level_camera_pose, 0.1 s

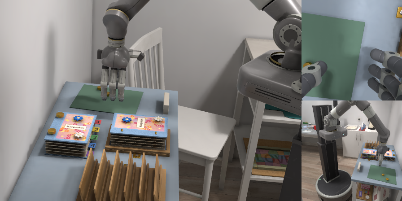R -76 779 1617, 0 100 0, -5 0 -100, 76, tips 0 -58 176, 30 41 178, 0 41 178, -30 44 178. Base. Camera 866, 3 45 89, 100 -7 0
R481695654500600500495500400076t500500500i500500500m500500500r500500500 B500500500

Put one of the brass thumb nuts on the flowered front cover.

R478697664500600500495500400056t500510500i500488500m500488500r500488500
